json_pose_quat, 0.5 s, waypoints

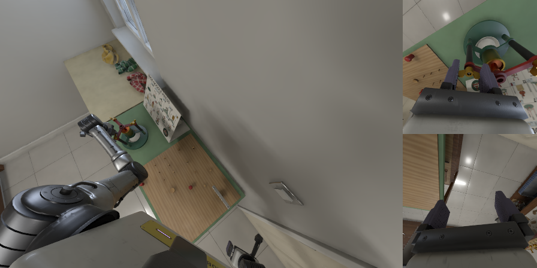R 50 -250 203, 0 0 -100, 0 -100 0, 94. L 223 626 211, -1 0 -100, 88 48 -1, 41. Base. Head 27 68. Camera 211 26 961, 33 17 -93, 46 -89 0
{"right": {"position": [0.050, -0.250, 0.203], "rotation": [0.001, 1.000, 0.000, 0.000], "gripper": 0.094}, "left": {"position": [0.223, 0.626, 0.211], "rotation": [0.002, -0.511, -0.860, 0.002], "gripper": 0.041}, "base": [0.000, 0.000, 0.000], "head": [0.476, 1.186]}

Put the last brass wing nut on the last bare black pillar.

{"left": {"position": [0.228, 0.627, 0.209], "rotation": [0.000, -0.808, -0.590, 0.004], "gripper": 0.031}}
